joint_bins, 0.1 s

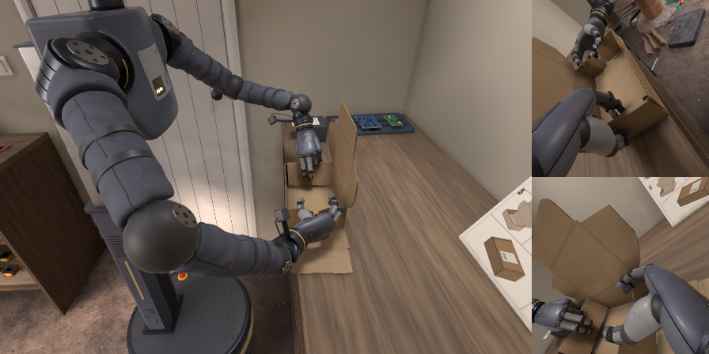R joints 51 48 -107 83 64 43 85, 505 -116 943, 6 100 -7, 100 -6 2, 63, tips 15 8 125, 24 85 126, 6 86 126, -10 41 66, -21 39 59. L joints 39 36 -55 90 76 -60 -57, 504 103 903, 14 0 -99, -1 100 0, 31, tips 15 -36 123, 24 -82 125, 6 -81 125, -10 -41 62, -21 -40 56. Torso joints 821. Base. Camera 398 -736 1439, -3 83 -55, 100 0 -5

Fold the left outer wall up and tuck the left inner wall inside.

128 128 128 128 128 128 128 173 128 128 128 128 128 128 128 128 128 128 128 128 128 128 128 131 127 125 130 120 126 137 34 128 127 128 128 128 128 128 128 128 128 128 128 128 128 128 128 128 128 128
